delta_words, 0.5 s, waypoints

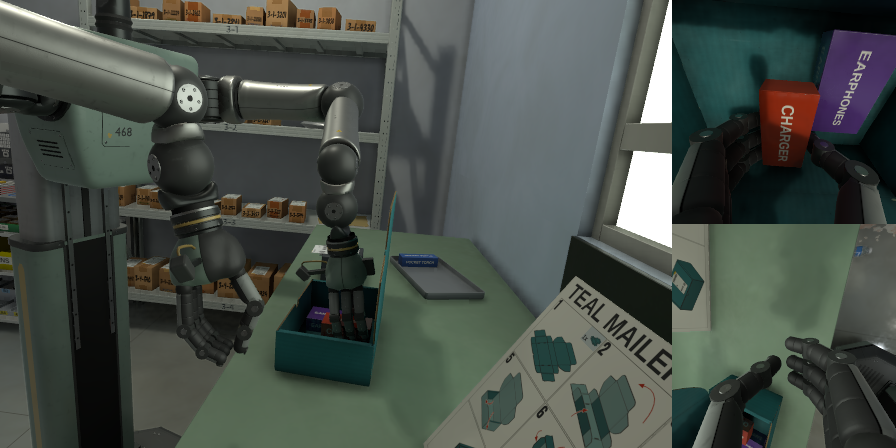R -115 279 481, 31 94 -15, -95 29 -12, 5, tips 0 -12 145, 23 11 146, 0 10 146, -23 10 147. L 64 372 740, 22 97 -4, 18 0 98, 42, tips 0 31 144, 23 -29 147, 0 -29 147, -23 -29 147. Base. Camera 1218, 2 23 97, 100 -7 0

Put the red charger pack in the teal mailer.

R right 0 open 1t500500500i500500500m500500500r500500500 L right 5 down 19 near 1 tipaway 0 close 15t500488497i500506499m500507499r500507499 B500500500
